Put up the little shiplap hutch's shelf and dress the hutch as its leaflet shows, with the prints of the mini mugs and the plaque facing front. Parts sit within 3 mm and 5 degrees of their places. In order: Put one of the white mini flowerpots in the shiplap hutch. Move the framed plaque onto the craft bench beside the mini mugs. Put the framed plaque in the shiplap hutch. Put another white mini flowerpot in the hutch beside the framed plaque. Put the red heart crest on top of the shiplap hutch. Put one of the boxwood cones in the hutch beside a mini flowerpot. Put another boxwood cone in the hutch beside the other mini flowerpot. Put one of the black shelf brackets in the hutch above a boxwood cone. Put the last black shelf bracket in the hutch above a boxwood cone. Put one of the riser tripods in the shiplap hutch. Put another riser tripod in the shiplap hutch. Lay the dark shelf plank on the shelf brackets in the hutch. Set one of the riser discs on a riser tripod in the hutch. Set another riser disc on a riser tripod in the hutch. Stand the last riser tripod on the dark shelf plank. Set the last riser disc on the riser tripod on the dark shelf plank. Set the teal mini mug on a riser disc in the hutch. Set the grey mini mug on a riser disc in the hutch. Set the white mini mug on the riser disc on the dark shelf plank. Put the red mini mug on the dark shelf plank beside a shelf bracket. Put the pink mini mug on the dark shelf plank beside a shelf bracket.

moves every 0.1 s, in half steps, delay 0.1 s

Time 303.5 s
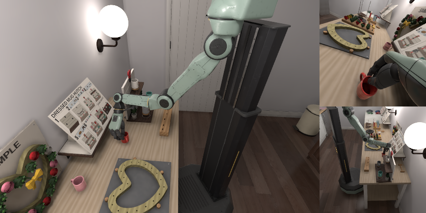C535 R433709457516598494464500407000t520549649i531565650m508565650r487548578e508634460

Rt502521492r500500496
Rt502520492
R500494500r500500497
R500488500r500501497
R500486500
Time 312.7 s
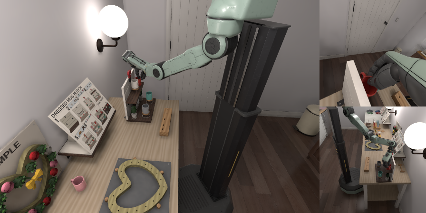C535 R455662586488599512583503556001t520547649i531567649m509567650r487552568e500607498

Rt500492500i500507501m500508500r500498505
Rm499505499r500497508
Rt499497500i500501501m499501500r500497508
Ri499499500r500499506
Rr500499504
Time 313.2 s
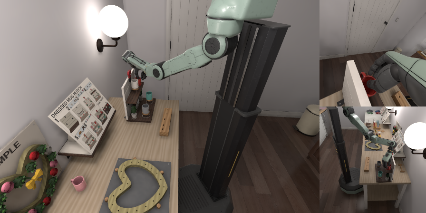C535 R455662586488599512583503556015t520539649i531574650m509573650r487549575e500607498

R501494498r500500503
R501484498
R500476500
R500472500
R500476500
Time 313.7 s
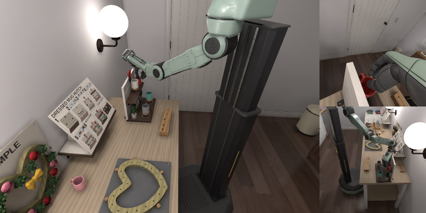C535 R455658585488599512583503556013t519540649i530572650m508572650r487549580e500607498

hold
hold
hold
R501484498499494497500t500498500i500502500m500502500
R500468496499484497500
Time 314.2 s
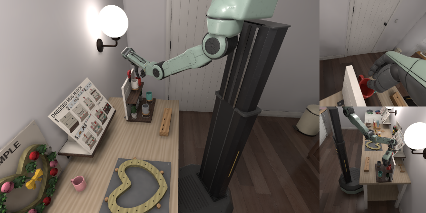C535 R455656585489599511582503557013t519540649i530572650m508572650r487549580e500607498

R500456489501476498500
R504450482502470496500
R502448472500464496500
R501452463500462496500
R502458452502462496500
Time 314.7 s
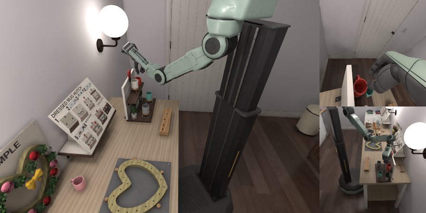C535 R455644581489599509566501575017t519538649i530574650m508574650r487549580e504614494

R501464444502462496500
R500470436500464496500
R501476430500464496500
R500480423502462496500
R500484417502462496500
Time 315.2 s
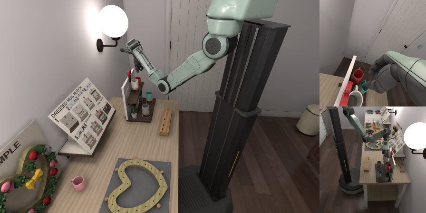C535 R456633563490599507532497595017t519538649i530574650m508574650r487549580e511628482

R498490411499462497500
R496494406499462497500
R496498402502462496500
R495502399502462496500
R492506396501462498500
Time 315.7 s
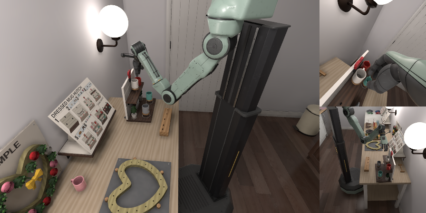C535 R455631540490599506499494600017t519538649i530574650m508574650r487549580e516636471

R492508396501462498500
R491512395501462498500
R488516391501462498500
R486518390503462499500
R485518392503464499500
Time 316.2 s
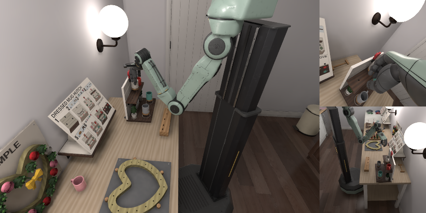C535 R453633511490599506464491593017t519538649i530574650m508574650r487549580e525644457

R485522392501464498500
R484524394500464500500
R482526395502464501500
R480528394502462501500
R480530394500462500500
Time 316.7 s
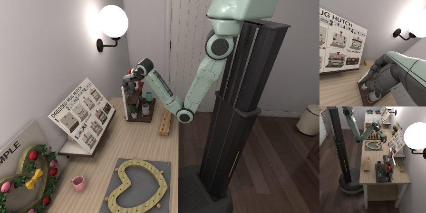C535 R449639482489599506434488574017t519538649i530574650m508574650r487549580e536649445

R477532395500462500500
R475532396501462503500
R472534397501462503500
R473536400501462503500
R471536404501462503500
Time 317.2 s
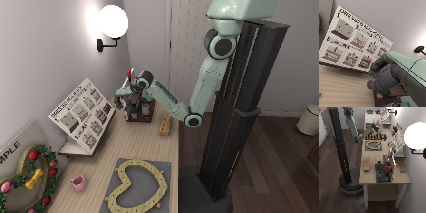C535 R442647453487599505412486546017t519538649i530574650m508574650r487549580e544651439

R470536407501462503500
R467538408501462503500
R466540410499466502500
R465540412499472502500
R461542412499482502500
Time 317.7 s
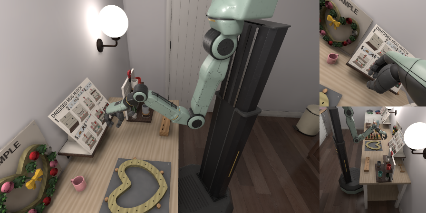C535 R433658425484599503402484510017t519538649i530574650m508574650r487549580e544651436

R457546410
R453548411
R450550412
R448554415
R446556421
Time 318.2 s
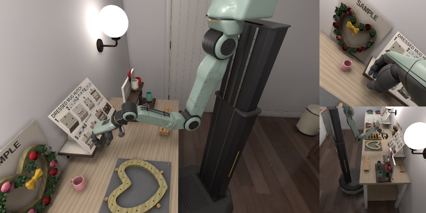C535 R421670403484599502401484505017t519538649i530574650m508574650r487549580e537649431

R442558425
R440560429
R443562441
R446564449
R452564461
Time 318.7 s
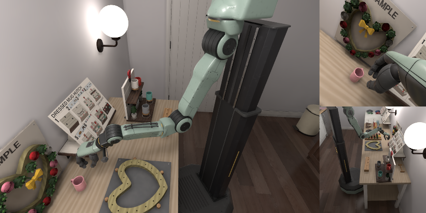C535 R404688382484599502401484505017t519538649i530574650m508574650r487549580e520641420

R462562472
R476542485
R492516494
hold
hold
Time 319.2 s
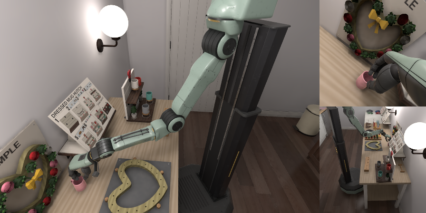C535 R397698377483599502402483505017t519538649i530574650m508574650r487549580e514637416

R496516498
R494528499
R496520500
R498504499
hold
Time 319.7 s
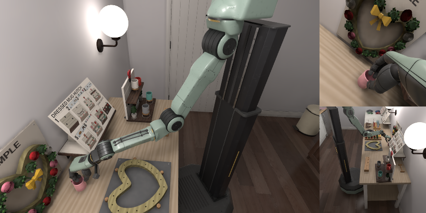C535 R396702377483599501402483505017t519538649i530574650m508574650r487549580e513637416

hold
R500510500499500502500
R500522500
R500524500
R500520500t500504500i500498500m500498500
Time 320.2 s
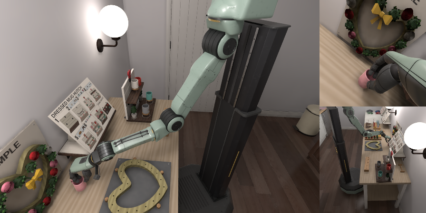C535 R396705377482598501402482505017t519538649i530574650m508574650r487549580e512636416

R499518502t500507500i500495500m500494500
R502514501
R500506500t500506500i500495500m500494500
R500502500t500501500i500494500m500494500
Rt501506498i500498499m499497499
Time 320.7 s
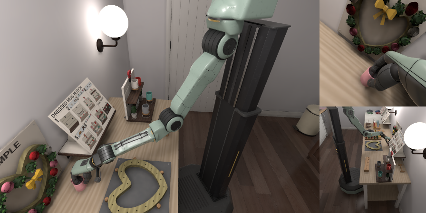C535 R396709377482598501402482505006t519544650i530569650m509568650r487549580e511636415

Rt502515494i499494497m499495496r500500497
Rt503524491i498492496m499492495r500500496
Rt503524491i498490496m499490495
Rt503522492r500500497
Rm499489495r500500497
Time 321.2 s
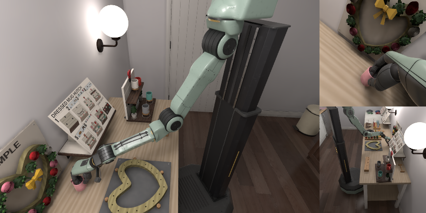C535 R396709377482598501402482505002t519547648i530568650m508568650r487549576e511636415

R500496500r500500497
R500484500r500500497
R504468502r500501497
R511448505
R520430509r500501497
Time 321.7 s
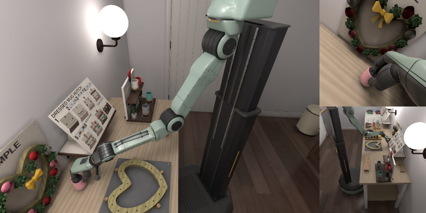C535 R397702378482598501402482505002t519547648i530568650m508568650r487550571e514638417

R533424515
R543428522
R552430530500506500500t502521492i499489496r500501498
R560430538500514500500
R565434545501522498500
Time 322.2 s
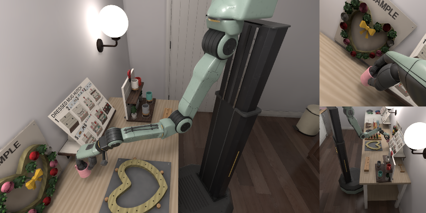C535 R410682385481598501402481510002t519546648i531568650m508568650r487551568e527645423

R567440550501526498500
R567444557501528498500
R569448562501528498500
R567454565501528498500
R564458571501528498500
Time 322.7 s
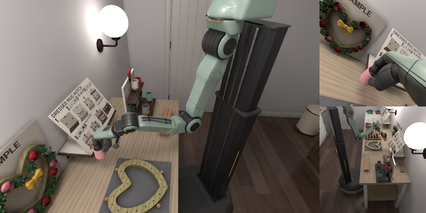C535 R429667401482598505408482535002t519546648i531568650m508568650r487551567e539649428

R561460574501528498500
R559462579501526498500
R554466584501526498500
R551470587501528498500
R546474591503528499500
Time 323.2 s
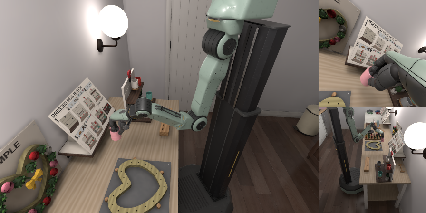C535 R444657421484598508418482555002t519546648i531568650m508568650r487551567e547651433

R542476596503528499500
R537478598501528498500
R530482599501528498500
R524486601503528499500
R519488603503528499500
